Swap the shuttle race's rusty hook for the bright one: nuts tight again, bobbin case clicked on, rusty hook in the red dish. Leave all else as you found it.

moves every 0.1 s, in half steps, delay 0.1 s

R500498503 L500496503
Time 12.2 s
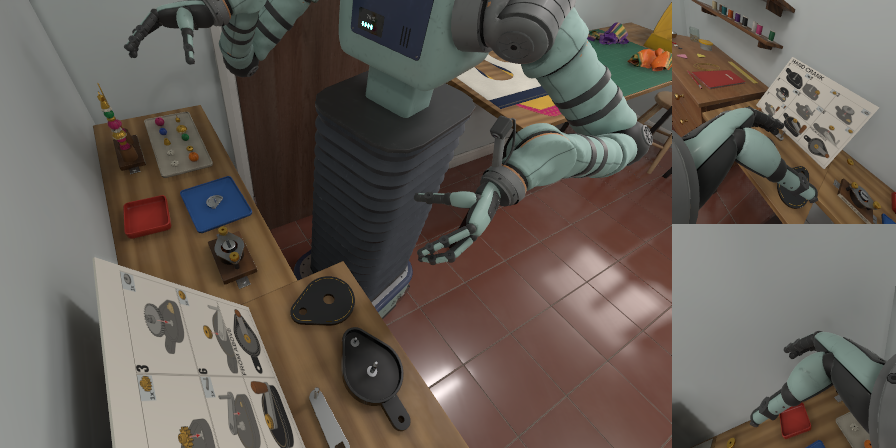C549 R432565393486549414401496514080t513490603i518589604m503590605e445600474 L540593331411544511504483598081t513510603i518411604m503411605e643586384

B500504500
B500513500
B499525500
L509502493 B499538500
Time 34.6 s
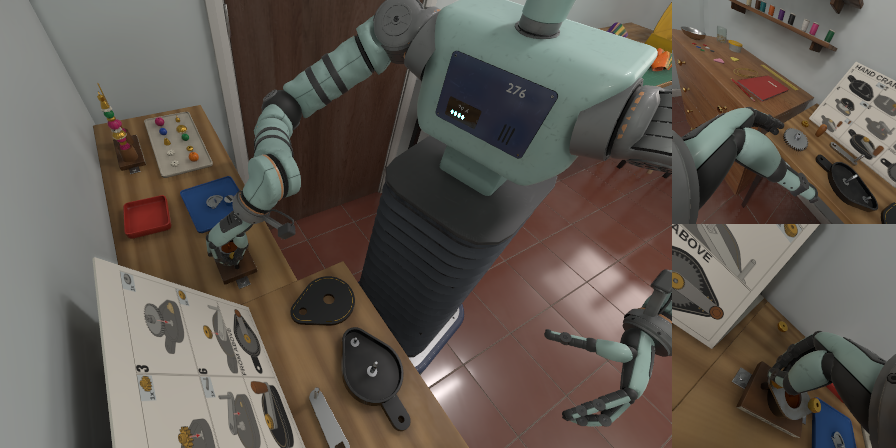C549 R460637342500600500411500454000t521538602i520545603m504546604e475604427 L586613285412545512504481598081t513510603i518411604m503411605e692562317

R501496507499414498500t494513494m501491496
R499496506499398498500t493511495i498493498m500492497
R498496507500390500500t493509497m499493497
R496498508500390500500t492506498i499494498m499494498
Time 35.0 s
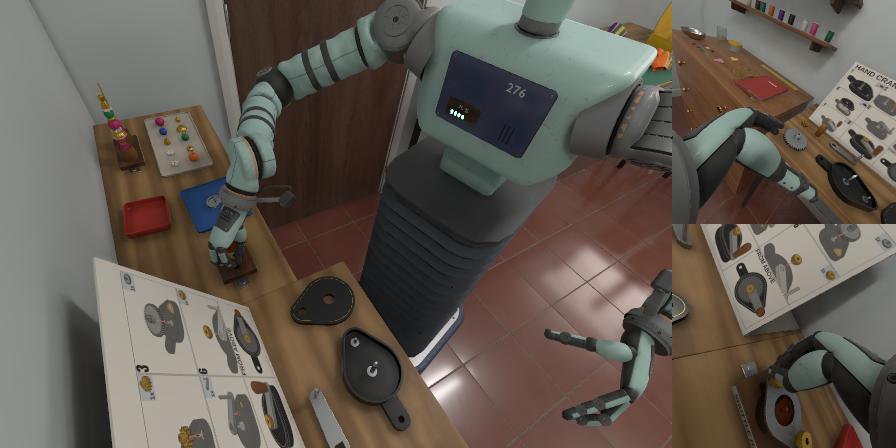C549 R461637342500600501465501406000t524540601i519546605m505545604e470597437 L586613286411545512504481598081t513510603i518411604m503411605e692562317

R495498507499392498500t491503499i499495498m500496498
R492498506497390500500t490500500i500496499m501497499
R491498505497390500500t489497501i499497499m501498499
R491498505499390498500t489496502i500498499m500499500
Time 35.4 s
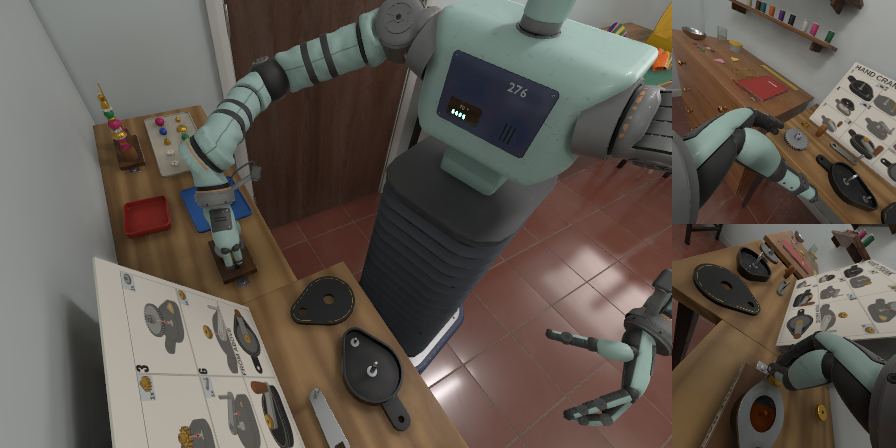C549 R461637342499600501545501411000t526541600i520547605m505545604e469593431 L586613286411545512504481598081t513510603i518411604m503411605e692562317

R491498505499390498500t488495503m500499500
R490498503500390500500t488494503
R490498500500388500500
R490498497500394500500t487492503i499497500m500498499
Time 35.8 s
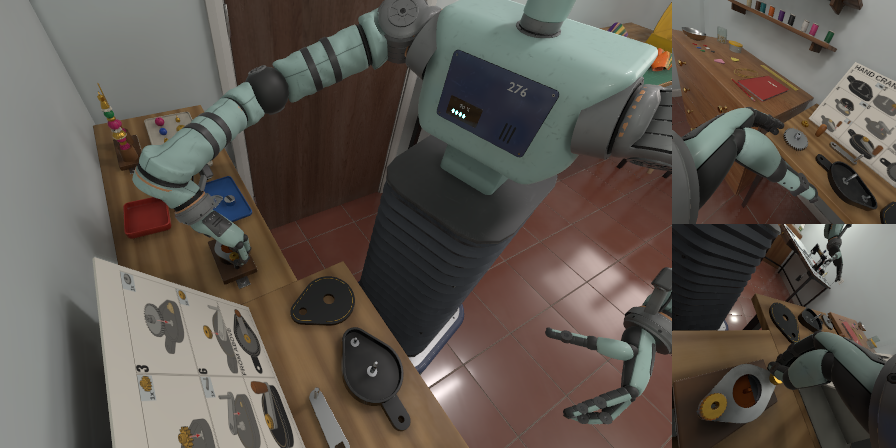C549 R461637343500600500593500464000t526542600i520548605m505547605e470590416 L586613286411545512504482598081t513510603i518411604m503411605e691562317

R492498496500432500500
R492498496500474500500
Rt487491504i499497499
Rt487490504m500496499
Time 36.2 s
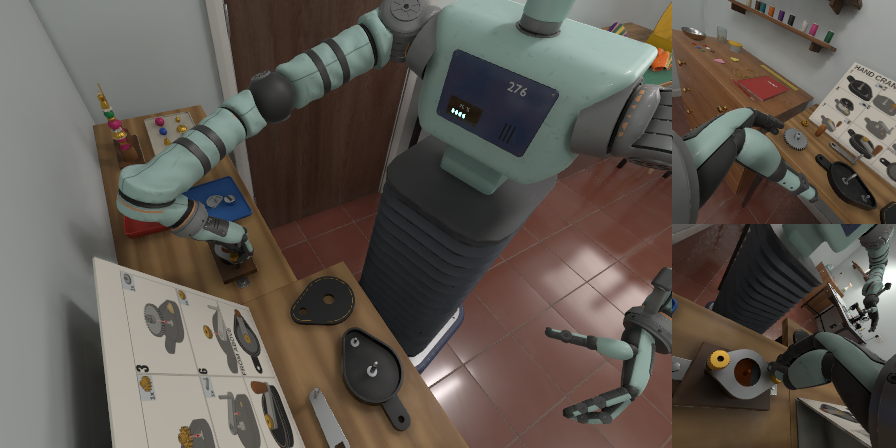C549 R461637344500600500600500504000t526542600i520549606m506550606e475585400 L586613286411545512504482598081t513510603i518411604m503411605e691562317

Rt489490504m500496499
R498500497t489488503i500500499m500499499
R501500502t489483504i500505500m500504499
R501498502t489480504i500510500m500509499
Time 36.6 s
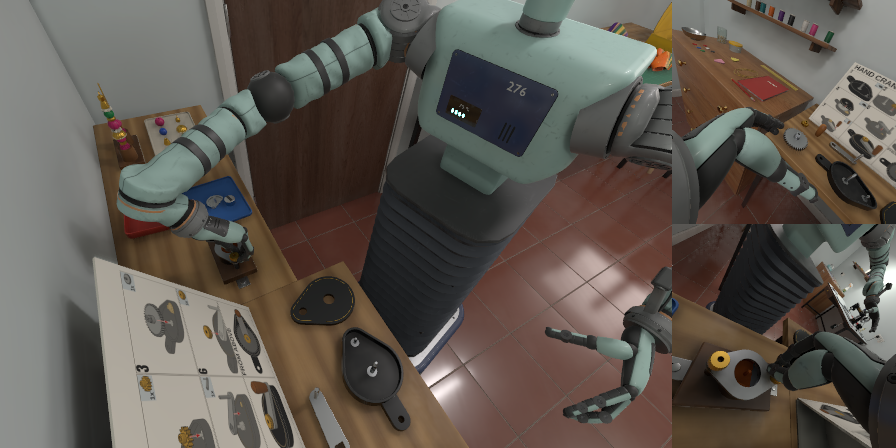C549 R461637344500600500600500504002t523536602i520550605m506551606e474585401 L586613286411545512504482598081t513510603i518411604m503411605e692562317

R502496499t491482502i500510500m500509499
R502492499t490487500
R502488503t495495500
R504484505t498499500
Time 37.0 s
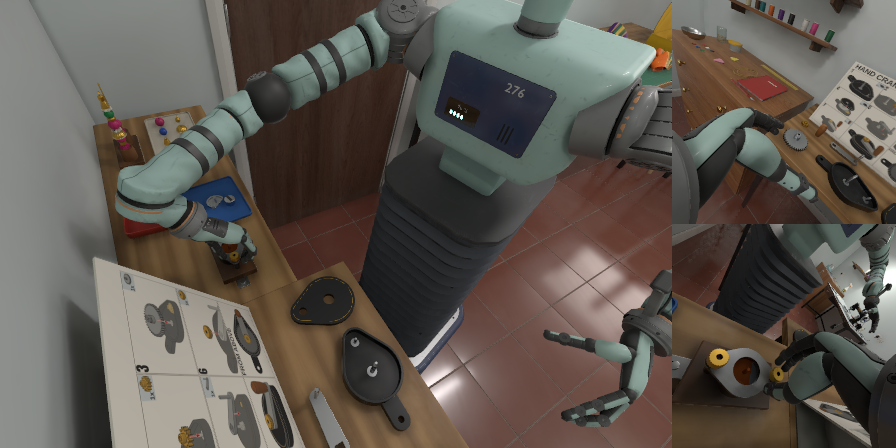C549 R461636343500600500600500504029t512517604i520559605m506560605e473585402 L586613285412545512504481598081t513510603i518411604m503411605e692562317

R501482504
R500482503t501502500
R500482503500504500500
R500486503501542502500
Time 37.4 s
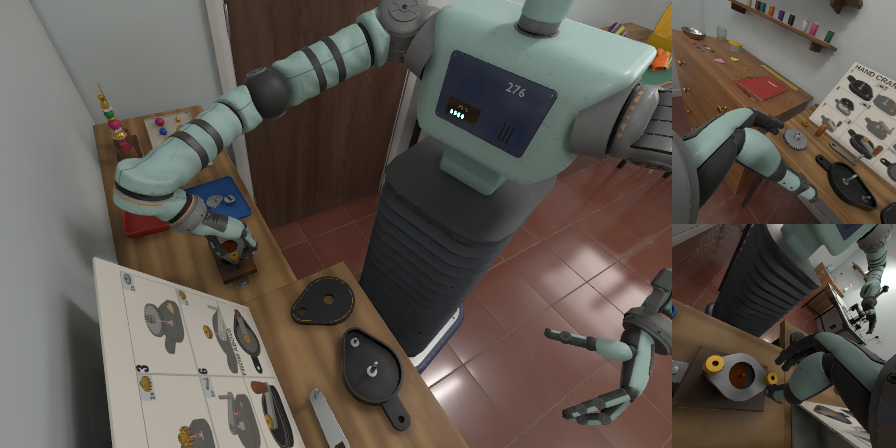C549 R461633344500600500600500503028t512519605i520560605m506560605e473583403 L586613286412545512504481598081t513510603i518411604m503411605e692562317

R502492503500584500500
R502496506499604498500
R501496507499608498500
R502496506498608501500
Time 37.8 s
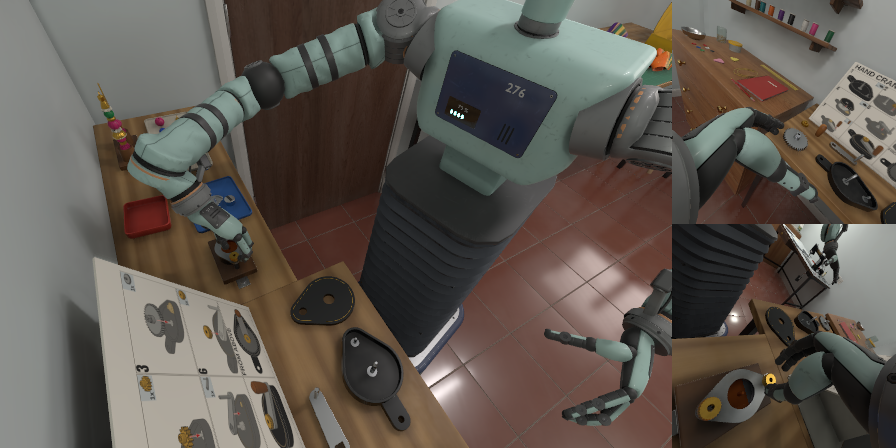C549 R461632344500600501577501436028t512519605i520560605m506560605e468589424 L586613286412545512504481598081t513510603i518411604m503411605e692562318

R502498503498608501500
R503498500497608500500
R504498502497608500500e500500551
R505496503497608500500
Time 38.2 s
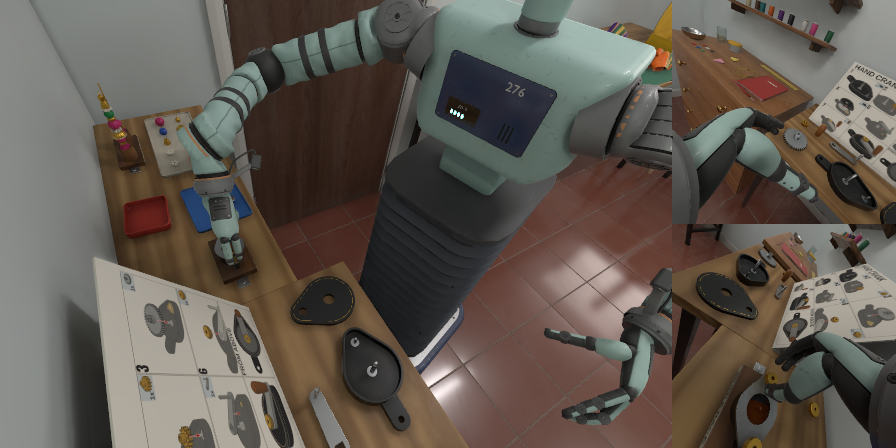C549 R462632344499600501505501400028t512519605i520560605m506560605e467589439 L586613286412545512504481598081t513510603i518411604m503411605e692562317

R504496502499608498500
R503496500499610498500
R503496500498610501500
R501496502500608503500
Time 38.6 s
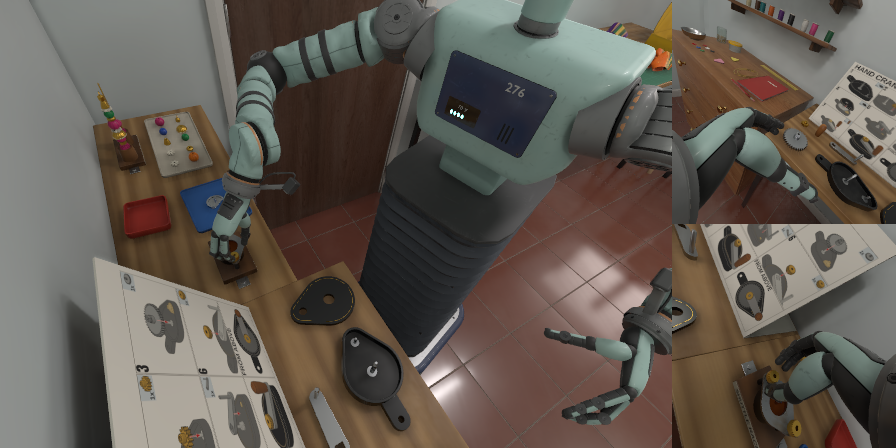C549 R463632344501600500430501428028t512519605i520560605m506560605e468593435 L586613286412545512504481598081t513510603i518411604m503411605e692562317

R501496502501608502500
R502496503501610502500
R504496502501604502500
R503496500501566502500e514498440
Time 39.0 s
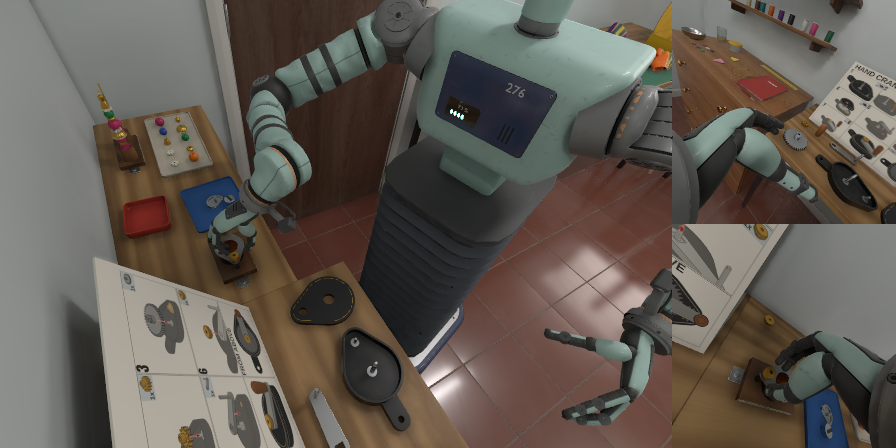C549 R463632345501600499400501492028t512519605i520560605m506560605e472597422 L586613286412545512504481598081t513510603i518411604m503411605e692562317

hold
hold
hold
hold
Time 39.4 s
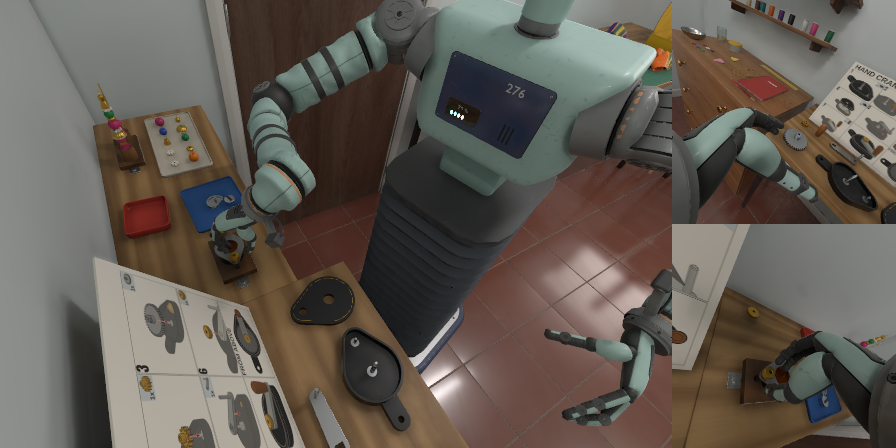C549 R463631344500600500401500512028t512519605i520560605m506560605e473597415 L586613286412545512504481598081t513510603i518411604m503411605e692562317

hold
R493504501500502500500
R486510498
R490516500
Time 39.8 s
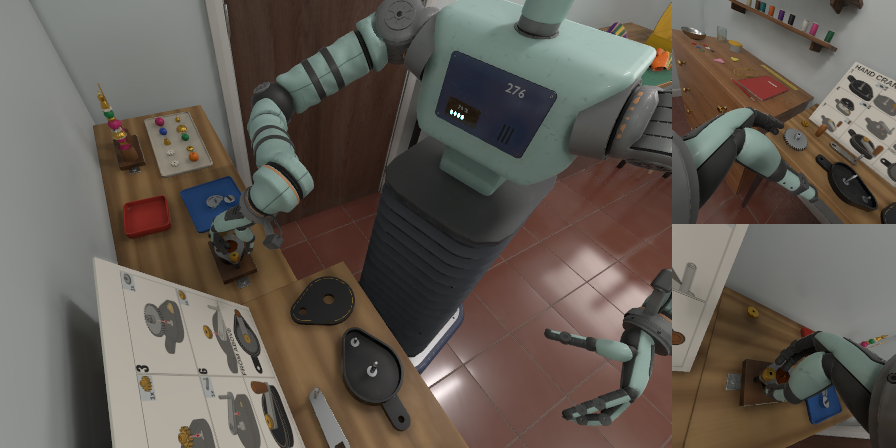C549 R462632344500600500401500512028t512519605i520560605m506560605e473597415 L586613286412545512504481598081t513510603i518411604m503411605e692562317

R497516502t500503500i500497500m500498500
R500510503500500500500t500505500i500495500m500495500
R500504503t500505500i500495500
R500502503t500505500i500494500m500495500
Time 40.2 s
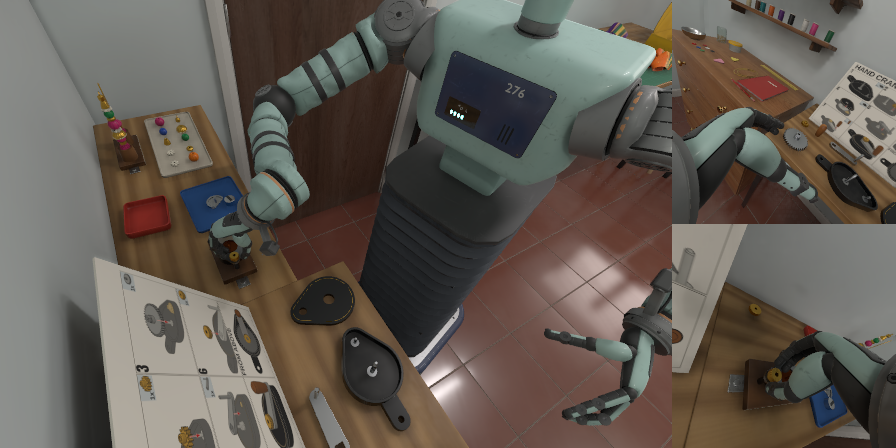C549 R461636344500600500401500513020t513523605i520556605m506556605e474599415 L586613286412545512504481598081t513510603i518411604m503411605e692562317

Rt500504500i500494500m500495500
R501500502t500505500i500494500m500495500
Rt500500499i500495500m500495500
R501500504t500502499i500498499m500499500
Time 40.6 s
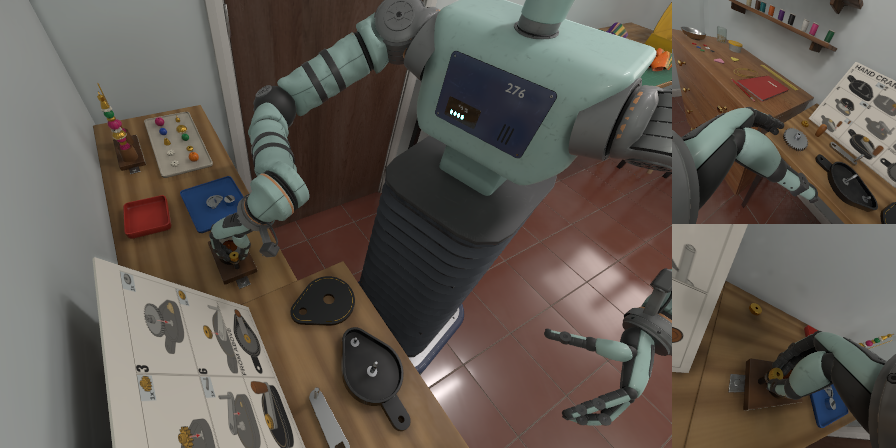C549 R461636344500600500401500512013t512526605i521551606m506551605e474599415 L586613286412545512504481598081t513510603i518411604m503411605e692562317

Rt501510497i499494498m499497498
Rt502520493i498490496m499493496
Rt503525490i497487495m499490495
R500498503500498500500
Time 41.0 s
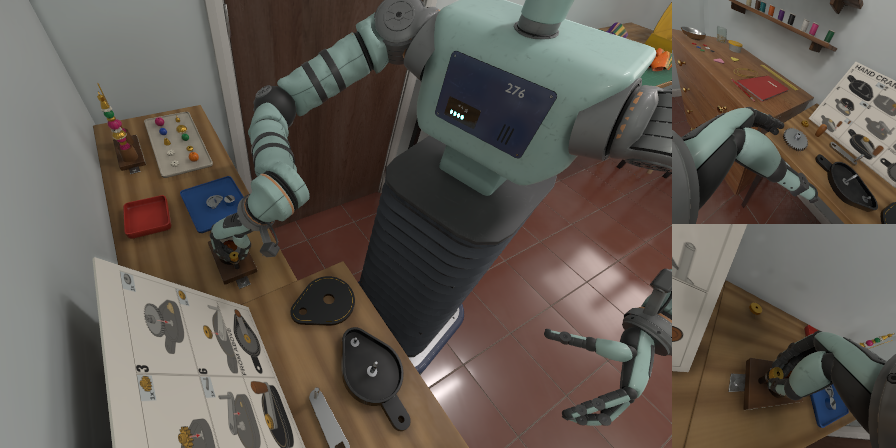C549 R461636344500600500401500512009t513528604i521551606m505550604e474599415 L586613286412545512504481598081t513510603i518411604m503411605e692562317

R500496503500484500500i497486495
R500496503500470500500t503522491m500492497
R500498503500460500500
R500498503500456500500
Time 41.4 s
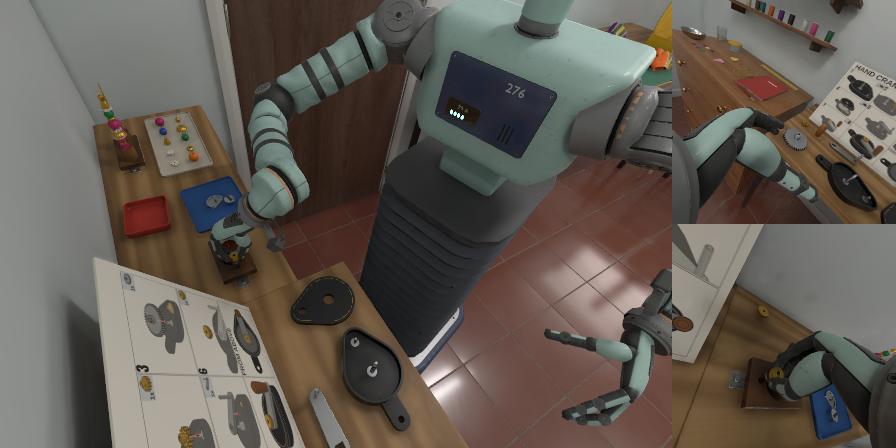C549 R461636344500600500400500492009t512528604i521551606m506550604e473598420 L586613286412545512504481598081t513510603i518411604m503411605e692562317

R500496503500452500500
R501498502499446498500t503519492i497488495m499493496
R501498502499438498500t503517494i497489496m499494497
R501498502500428500500t503515495i497490496m499495498
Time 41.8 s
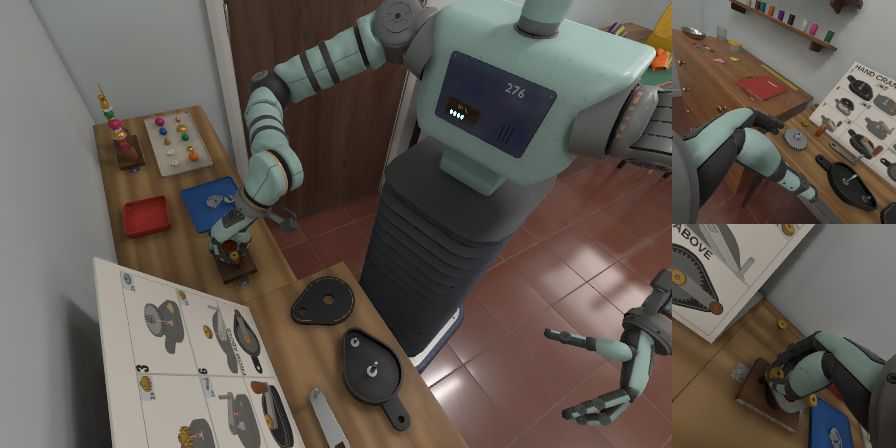C549 R461636344500600500409500459009t512528604i521550606m505550604e470596426 L586613286412545512504481598081t513510603i518411604m503411605e692562317

R501498502500412500500t503517494i497489496m500494498
R502498503499398498500t503519493i497488495m500493497
R502498503500392497500t503521492i498486495m500492496
R502498503500390497500t504522491i498485494m500491495
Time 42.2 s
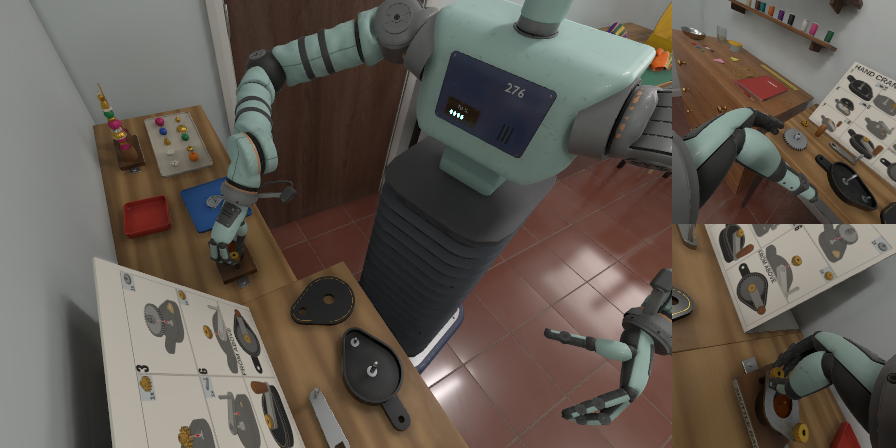C549 R461637344500600501457501410009t512529604i520552606m505550605e467591438 L586613286412545512504481598081t513510603i518411604m503411605e692562317

R502498503499390498500t504521491
R503498500499392498500
R503498500499390498500
R504496502499390498500
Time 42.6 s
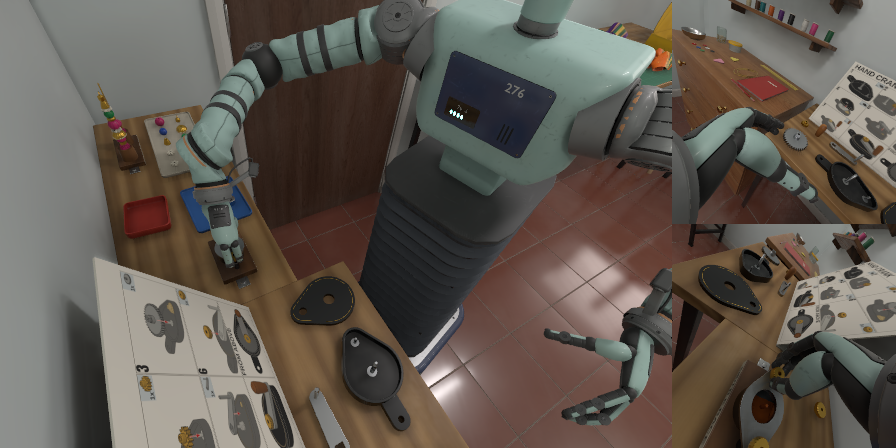C549 R461637344500600501547501412009t511529604i521550605m505551604e466587433 L586613286412545512504481598081t513510603i518411604m503411605e692562317

R504496502500390500500
R505498503500390500500
R505498503500390500500
R505496503498396501500t506522491i496488495
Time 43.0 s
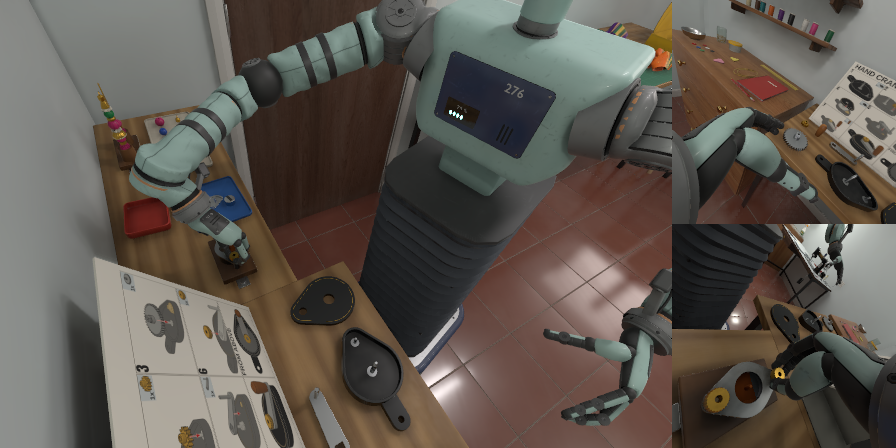C549 R461637344501600500597499475009t510528604i521549605m505550604e469585411 L585613286412545512504481598081t513510603i518411604m503411605e692562318

R505496503500434503500
hold
hold
Rt506524490m499493497
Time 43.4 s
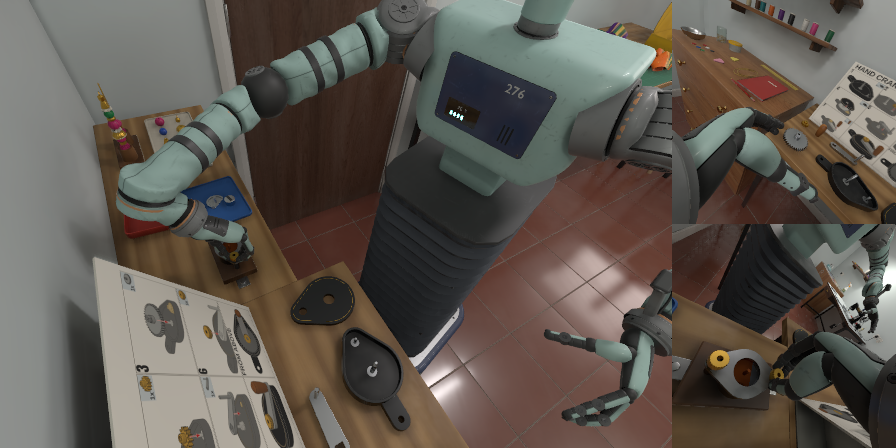C549 R461636344500600499600500504009t512527604i519549605m505549604e472583403 L586613285412545512504481598081t513510603i518411604m503411605e692562318

Rt504519494i499491497m499495498
R504496505503496500500t501506498i500497499m500498499
R505496506503494500500t500499500i500501500m501501500
R504496505501500502500t500499500m501502500
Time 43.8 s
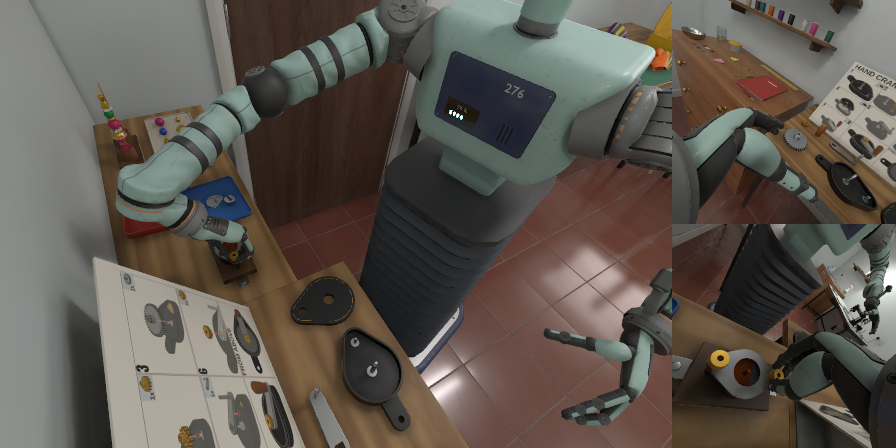C549 R461636344501600500600499506012t511525604i520549605m505549604e473583402 L586613286412545512504481598081t513510603i518411604m503411605e692562318

R502498506501514502500t501499500i499503500m500503500
R501498507501552502500t501499500i500503500m500503500
R499498506501590502500t501496499i500507500m500506500
R498498504500606500500t502497499m500505501
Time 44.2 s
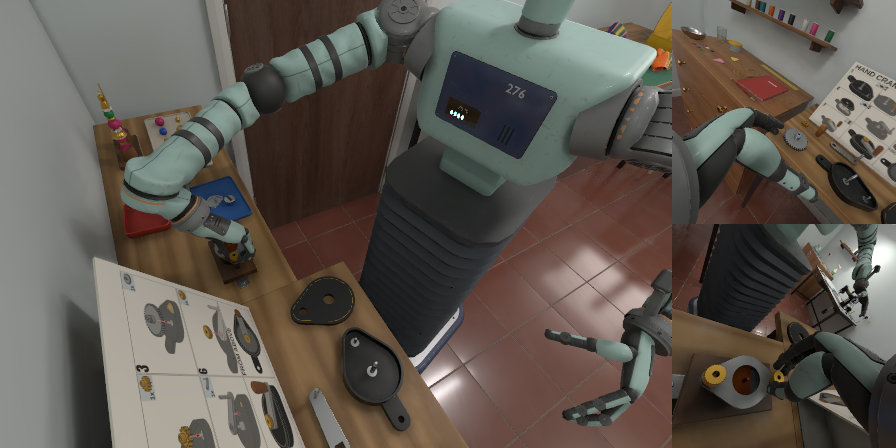C549 R461636344499600501595501469018t511522605i519553605m505553604e469586413 L586613286412545512504481598081t513510603i518411604m503411605e692562318

R498496504497608500500t501498500m500504501
R500496503498608501500i501502500m500503501e488500597
R500498500500608500500
R501498502499608498500
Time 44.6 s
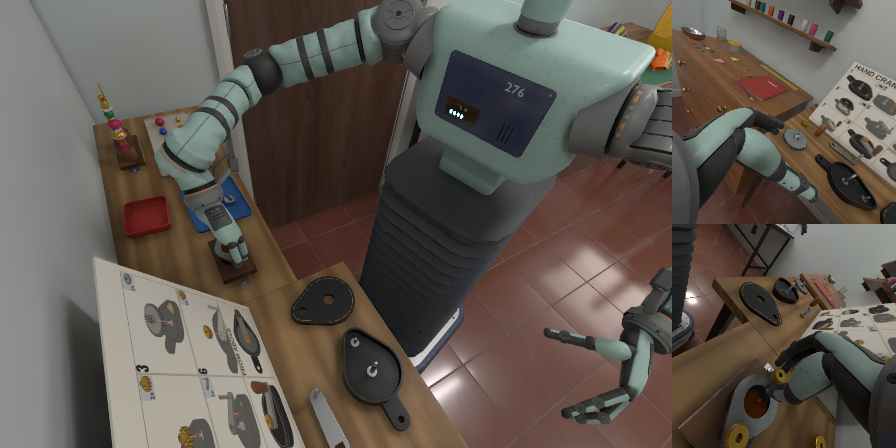C549 R461636344499600502542502409025t512520604i520557605m505558605e466586434 L586613286412545512504481598081t513510603i518411604m503411605e692562317

R501498502497608500500
R501496502498608501500
R503496500498608501500
R503496500497608500500
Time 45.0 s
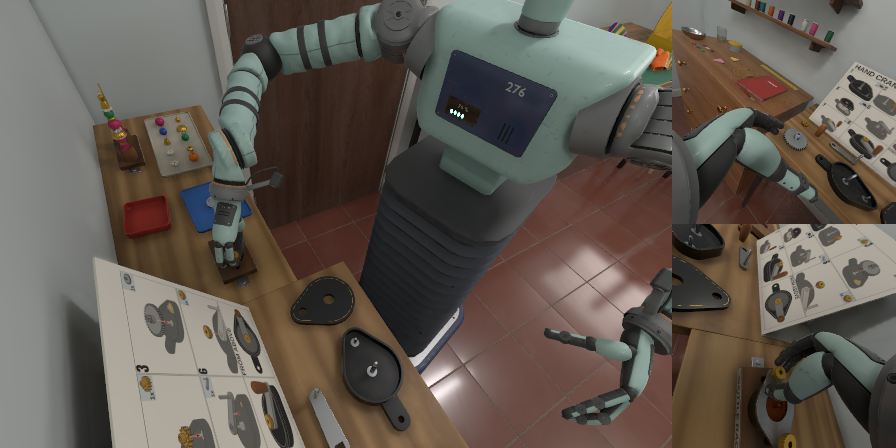C549 R461637344500600502472502404025t512520605i520558605m505558605e465584440 L586613286412545512504481598081t513510603i518411604m503411605e692562317

R500496500498608501500
R498496501500608503500
R501496502501610502500t500504500i500498500m500498500
R501496502501610502500t500506500i500496500m500495500
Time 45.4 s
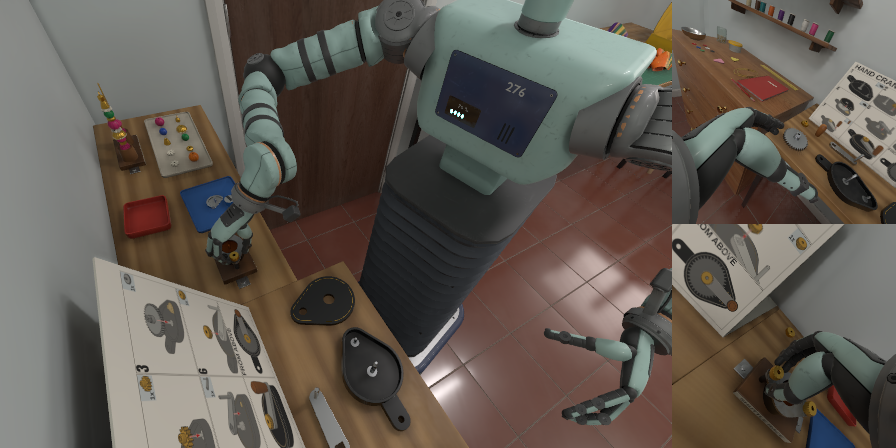C549 R461636344501600499406501465024t512520605i520557605m505558605e469592427 L586613286412545512504481598081t513510603i518411604m503411605e692562317

R501498502501600502500t500506500i500496500
R501496502501560502500t500505500i500496500m500495500
R501496502504522502500t500505500i500496500m500495500
R502496503503504500500t500503500i500495500m500495500
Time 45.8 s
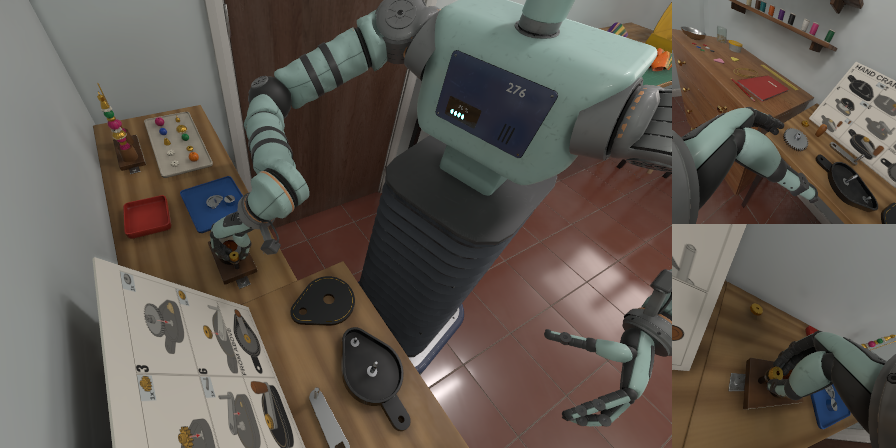C549 R461636344500600500401500513014t512526605i520553605m505552605e472594415 L586613285412545512504481598081t513510603i518411604m503411605e692562317

R501498504t501501500i499499500m500500499
Rt501506498i499497499m500498499
R501498502500492500500t501512496i498495498m500497498
R500498503500454500500t501514495i499493497m500495498
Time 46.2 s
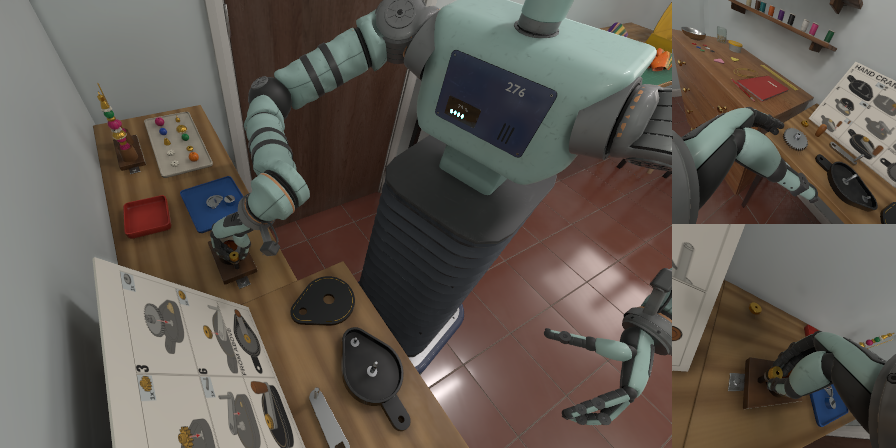C549 R461636344500600500401500510011t512528604i520553606m505551605e472594416 L586613286412545512504481598081t513510603i518411604m503411605e692562317

R500498503500414500500
R500498503500396500500i499492498m499494498
R498498501499390498500
R500498500499390498500i498491498
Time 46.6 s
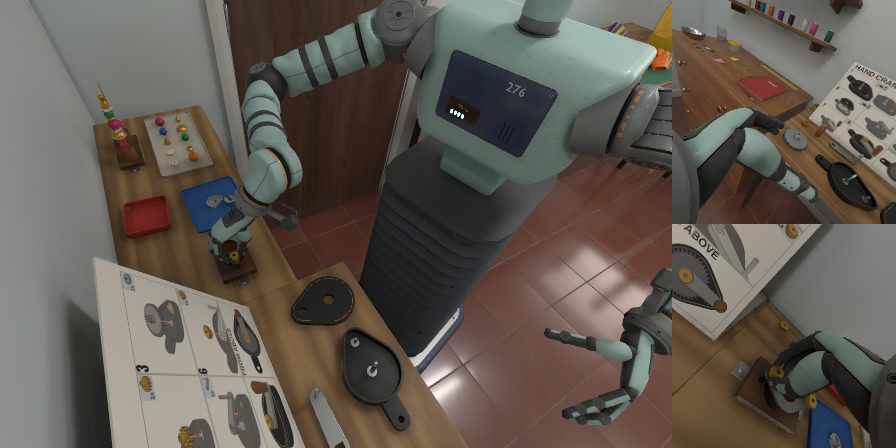C549 R461636344500600501413501450010t512529604i521553605m505550604e469593428 L586613286412545512504481598081t513510603i518411604m503411605e692562317

R503498500499390498500
R504498502499392498500
R504498502499392498500
R504498502499392498500
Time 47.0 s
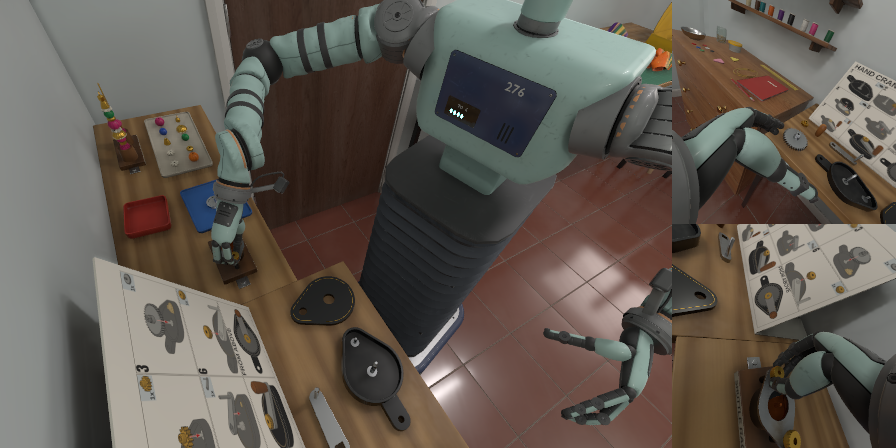C549 R461637344500600501478501402009t512529604i520553606m504550605e466586439 L585613286412545512504481598081t513510603i518411604m503411605e692562317

R504498502499392498500
R504498502499392498500
R506498501499390498500
R507498502502390499500
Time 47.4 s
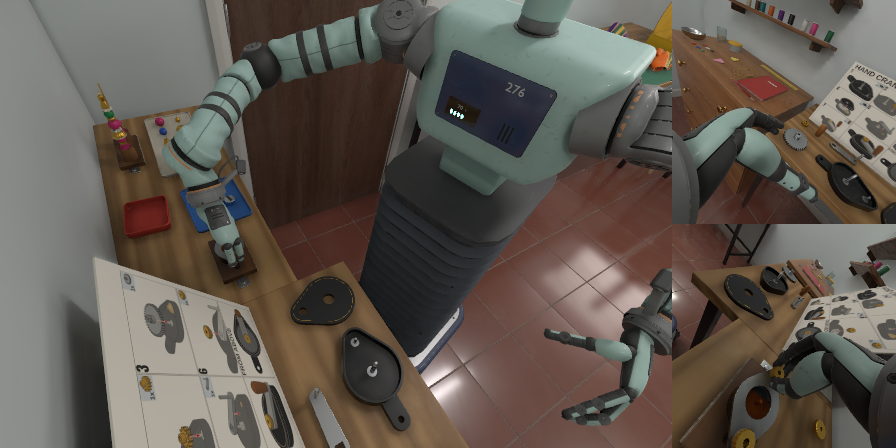C549 R460636344499600500556501417009t511529604i520553606m504550605e466585433 L586613286412545512504481598081t513510603i518411604m503411605e692562317

R508498504502390499500
R507498505502390499500 L502496503
R507498505501396502500t503510497i499495498m500497498
R505496506501432502500t501504499i500499499m500499499
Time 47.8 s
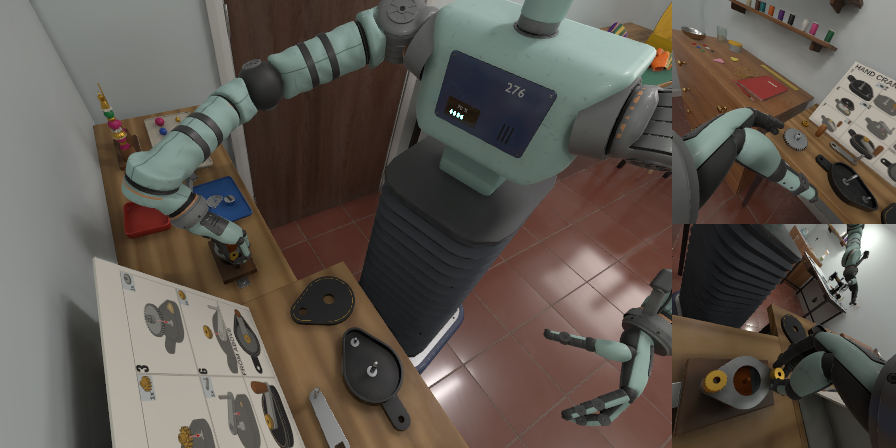C549 R461636344500600499600500494010t510527604i520551605m504549604e471583406 L586613285412545512504481598081t513510603i518411604m503411605e692562318

R505496506503478500500t500501500i500502500m500501500
R502498506503532500500t500500499i500503501m500502501
R502498506501574502500t500500499i500503501m500503501
R502498506500592500500t501499499i500503500m500503500
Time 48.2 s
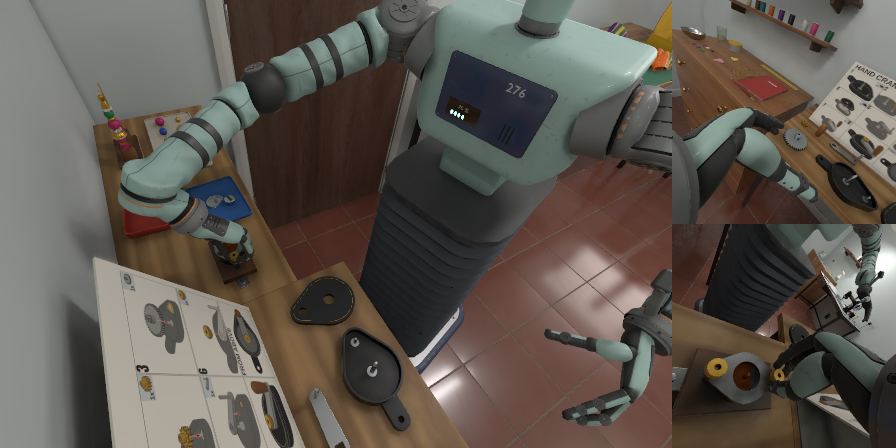C549 R461636344499600500597501477015t509525604i520553606m504551605e470584411 L586613286412545512504481598081t513510603i518411604m503411605e692562318

R501498504499598498500t502496500i500505500m500506500e476510598
R501496502499598498500t503496501m501506500
R501496502500598500500
R501498502502598499500
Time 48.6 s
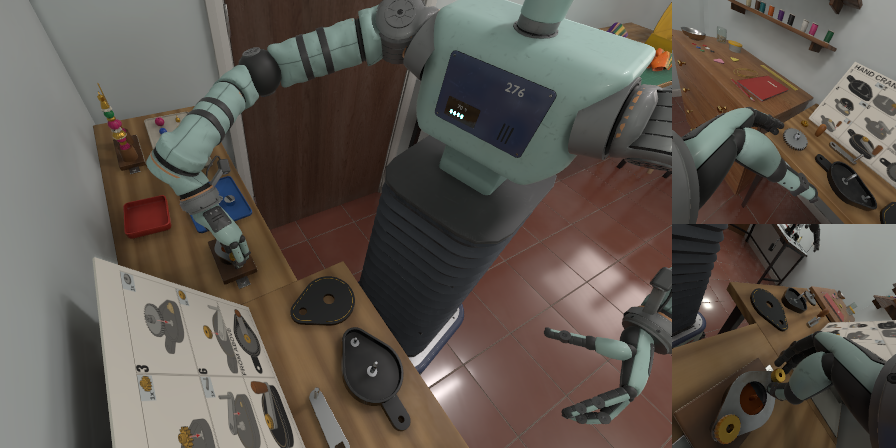C549 R461636344499600501557501418024t512521604i520558606m505558605e465585431 L586613286412545512504481598081t513510603i518411604m503411605e692562318

R502498503499598498500
R502496503497598500500
R502498503499596498500e501498520
R501498502499594498500
